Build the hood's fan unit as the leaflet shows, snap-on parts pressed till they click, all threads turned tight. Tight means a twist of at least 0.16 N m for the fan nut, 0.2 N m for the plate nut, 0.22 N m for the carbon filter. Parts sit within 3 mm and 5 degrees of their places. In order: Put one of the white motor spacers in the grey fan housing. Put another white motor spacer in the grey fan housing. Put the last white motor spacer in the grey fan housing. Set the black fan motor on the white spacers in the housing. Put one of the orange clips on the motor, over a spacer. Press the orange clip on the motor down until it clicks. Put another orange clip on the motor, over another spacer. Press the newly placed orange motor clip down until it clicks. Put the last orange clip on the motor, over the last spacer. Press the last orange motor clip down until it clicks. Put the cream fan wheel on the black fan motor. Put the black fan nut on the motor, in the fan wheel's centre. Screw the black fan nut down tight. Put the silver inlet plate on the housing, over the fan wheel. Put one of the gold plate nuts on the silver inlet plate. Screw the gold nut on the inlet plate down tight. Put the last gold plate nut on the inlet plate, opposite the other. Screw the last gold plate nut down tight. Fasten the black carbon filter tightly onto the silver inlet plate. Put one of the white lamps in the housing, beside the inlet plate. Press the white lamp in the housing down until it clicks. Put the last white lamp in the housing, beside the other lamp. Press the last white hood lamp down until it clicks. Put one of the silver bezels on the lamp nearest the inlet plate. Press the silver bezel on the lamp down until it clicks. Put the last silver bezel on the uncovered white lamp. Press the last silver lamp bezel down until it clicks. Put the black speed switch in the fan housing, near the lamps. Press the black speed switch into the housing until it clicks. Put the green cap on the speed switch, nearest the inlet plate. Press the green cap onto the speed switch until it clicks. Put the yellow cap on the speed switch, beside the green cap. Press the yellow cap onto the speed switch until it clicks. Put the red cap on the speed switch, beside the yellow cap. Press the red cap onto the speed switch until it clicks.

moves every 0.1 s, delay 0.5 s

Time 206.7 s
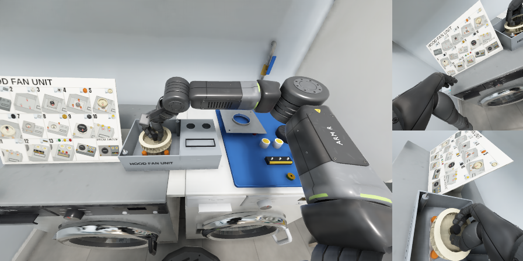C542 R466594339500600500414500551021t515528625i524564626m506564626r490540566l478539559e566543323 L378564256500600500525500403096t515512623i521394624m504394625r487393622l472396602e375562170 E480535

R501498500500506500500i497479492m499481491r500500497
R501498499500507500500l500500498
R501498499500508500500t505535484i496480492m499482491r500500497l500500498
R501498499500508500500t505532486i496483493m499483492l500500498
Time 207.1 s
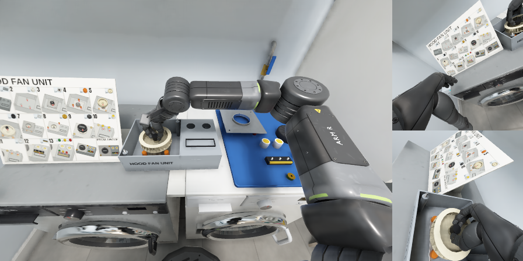C542 R466594339500600500414500552017t515531624i523563626m506563625r490540564l479539557e566543323 L378564256500600500525500403096t515512623i521394624m504394625r487393622l472396602e375562170 E480535

R501498499500508500500t505528488i496485494m499485493r500501497l500501498e495492499
R501498499500507500500t506525490i497486495m498487494l500501498
R501498500500507500500t506523492i498488496m499487495
R501498500500508500500t507522492i498488496r499501499l500501499
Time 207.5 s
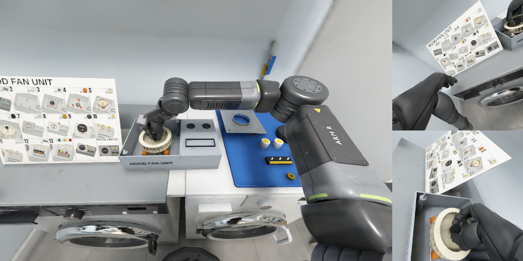C542 R466594339500600500419500558016t514532624i525562625m506563625r490540561l479539555e565542323 L378564256500600500525500403096t515512623i521394624m504394625r487393622l472396602e375561170 E480535

R502498500500508500500l500501499
R501498500500508500500t508522492r500501499
R501498500500508500500t509524492r500501499
R501499500500508500500t509525491i497487496m499486494r500502499
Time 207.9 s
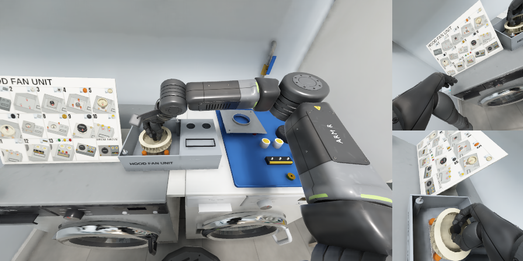C542 R466594339500600500425500566017t512531624i524562625m506563625r490541558l479540552e564540323 L378564256500600500525500403096t515512623i521394624m504394625r487393622l472396602e375561170 E480535

R502499500500507500500
hold
R502499500t511525491i498489496
hold
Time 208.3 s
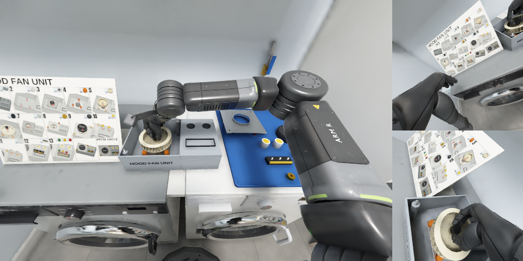C542 R466594339500600500432500573017t511531624i524562625m506563626r490542557l478541551e562540323 L378564256500600500525500403096t515512623i521394624m504394625r487393622l472396602e375561170 E480535

Rt511523492i498490496m499487494
Rt507522492
R502498500500503500500
R503498500500506500500t505524491i498490496m500487494
